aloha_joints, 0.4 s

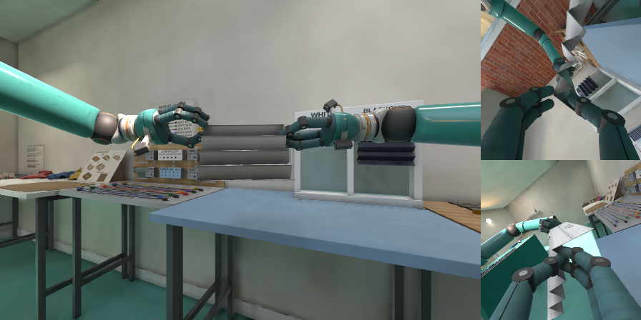R joints 77 66 -39 88 -26 50 -138, 593 -96 1040, 13 99 -7, 89 -15 -43, 0, tips 0 0 143, 12 4 145, -12 3 145. L joints 115 66 -100 72 24 68 22, 602 84 1058, -6 -100 0, 76 -5 -65, 19, tips 0 19 145, 12 -18 146, -12 -18 146. Torso joints 386. Base. Head 0 0. Camera 186 0 984, 100 0 0, 0 -100 0
[2.004, 1.155, -1.742, 1.249, 0.426, 1.189, 0.387, 0.15, 0.000, 0.019, 0.145, 0.012, -0.018, 0.146, -0.012, -0.018, 0.146, 1.341, 1.157, -0.675, 1.529, -0.453, 0.875, -2.416, 0.00, 0.000, 0.000, 0.143, 0.012, 0.004, 0.145, -0.012, 0.003, 0.145, 0.386, 0.000, 0.000, 0.000, -0.001, 0.001]

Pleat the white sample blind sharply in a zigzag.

[1.933, 1.104, -1.662, 1.165, 0.415, 1.282, 0.178, 0.16, 0.000, 0.019, 0.145, 0.012, -0.018, 0.146, -0.012, -0.017, 0.147, 1.342, 1.158, -0.674, 1.529, -0.453, 0.875, -2.415, 0.00, 0.000, 0.027, 0.123, 0.012, -0.019, 0.132, -0.012, -0.019, 0.132, 0.386, 0.000, 0.000, 0.000, -0.002, 0.001]
